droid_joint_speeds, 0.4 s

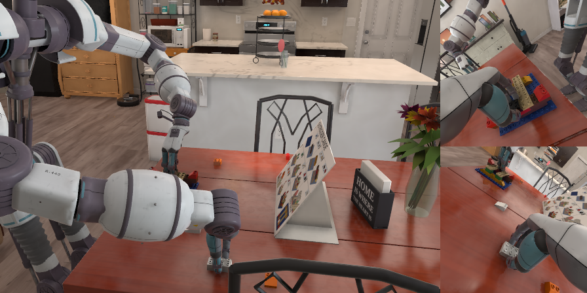R joints 68 39 -77 73 105 -61 -77, 687 -169 799, 0 0 -100, -11 99 0, 29, tips 21 33 154, 34 81 155, 9 82 155. L joints 44 75 -69 124 87 -40 -49, 382 245 846, 1 0 -100, -12 99 -1, 26, tips 21 -34 153, 34 -79 154, 9 -80 154. Torso joints 550. Base. Camera 905 -961 1452, -25 90 -36, 96 27 1

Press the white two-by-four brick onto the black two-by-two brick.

[0.00, 0.00, 0.00, 0.00, 0.00, 0.00, 0.00, 0.91, 0.010, 0.076, -0.030, -0.004, -0.032, -0.013, -0.002, -0.038, -0.016, 0.00, 0.00, 0.00, 0.00, 0.00, 0.00, 0.00, 0.91, 0.000, 0.000, 0.000, 0.000, 0.000, 0.000, 0.000, 0.000, 0.000, 0.000, 0.000, 0.000, 0.000]
